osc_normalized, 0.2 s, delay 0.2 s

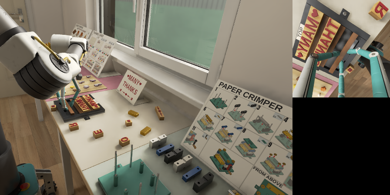R 336 -26 30, 1 4 -100, -100 0 -1, 28, tips 0 -10 200, 22 14 198, -22 14 199. Base. Camera 140 -860 495, 56 70 -44, 80 -59 9

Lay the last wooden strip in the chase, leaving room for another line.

[-0.003, 0.002, -0.023, -0.013, -0.001, 0.003, 0.85, 0.000, 0.000, 0.000, 0.000, 0.000, 0.000, 0.000, 0.000, 0.000, 0.000, 0.000, 0.000]
